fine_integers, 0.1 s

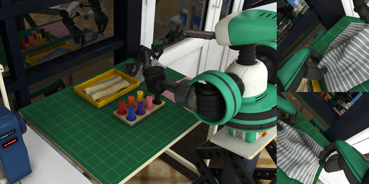R 718 -209 862, 4 1 -100, 97 25 4, 0, tips 14 41 123, 23 53 125, 6 53 124, -10 43 56, -22 42 51. L 717 -24 818, 2 0 -100, -100 8 -2, 0, tips 16 -41 123, 24 -57 125, 7 -55 125, -10 -43 56, -22 -41 51. Base. Camera -414 1041 1764, 59 -58 -57, -68 -73 4
71806,-20945,86185,19057,24634,436,0,1431,4095,12309,2273,5344,12478,557,5348,12409,-1013,4262,5593,-2179,4173,5124,71654,-2424,81789,-21176,22985,-210,19,1593,-4097,12309,2356,-5705,12489,691,-5527,12453,-1017,-4283,5625,-2186,-4145,5120,0,0,0

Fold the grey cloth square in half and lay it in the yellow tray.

71807,-20944,86193,19057,24634,436,0,1695,5829,11604,2185,4502,12158,594,4545,12000,-1027,4287,5560,-2145,4140,5168,71546,-2415,82537,-21175,22986,-220,8,1757,-5769,11615,2202,-4886,12196,588,-4654,12039,-1070,-4234,5675,-2116,-4058,5192,2,-9,-3
